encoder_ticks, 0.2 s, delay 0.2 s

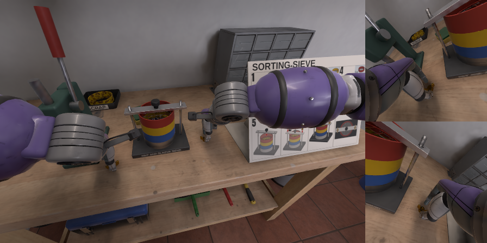R joints 129 52 -106 121 -128 74 -94, 525 -169 29, 0 0 -100, 99 -16 -1, 11, tips 15 28 125, 15 64 126, 6 43 75, -10 40 66. L joints 137 42 -115 130 56 -87 117, 471 141 27, 0 0 -100, -91 -41 0, 14, tips 15 -26 124, 16 -66 126, 6 -44 74, -10 -40 66. Torso joints 372. Base. Head -11 39. Camera 188 -17 382, 76 -15 -63, -20 -98 0
3514,2640,846,3427,595,2891,983,11,15,28,125,15,64,126,6,43,75,-10,40,66,3608,2525,737,3531,2682,1060,3377,14,15,-26,124,16,-66,126,6,-44,74,-10,-40,66,372,0,0,2048,1919,2492

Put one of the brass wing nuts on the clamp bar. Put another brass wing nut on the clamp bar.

3492,2637,839,3422,568,2879,994,0,15,32,124,17,57,125,6,43,75,-10,40,67,3586,2524,727,3529,2654,1067,3386,3,14,-33,124,16,-55,126,6,-44,74,-10,-40,65,372,0,0,2048,1920,2492
